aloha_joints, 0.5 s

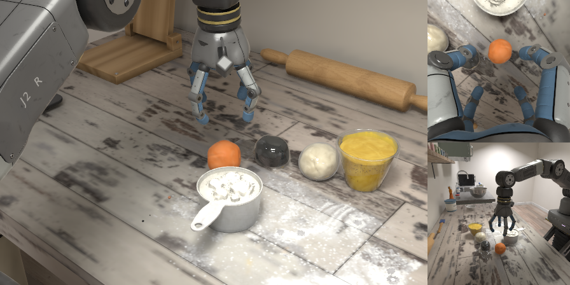R joints -15 57 48 0 72 -75, 536 137 126, 5 1 -100, 0 100 1, 75, tips 0 -46 123, 43 0 123, 0 43 123, -43 0 123. Torso joints 303. Camera -70 -399 552, 63 58 -52, 66 -75 -3
[-0.258, 1.000, 0.832, -0.001, 1.256, -1.311, 0.59, 0.000, -0.046, 0.123, 0.043, 0.000, 0.123, 0.000, 0.043, 0.123, -0.043, 0.000, 0.123, 0.303]

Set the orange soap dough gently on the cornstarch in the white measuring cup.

[-0.270, 1.088, 0.768, 0.001, 1.222, -1.300, 0.67, 0.000, -0.049, 0.123, 0.048, 0.000, 0.123, 0.000, 0.048, 0.123, -0.048, 0.000, 0.123, 0.303]
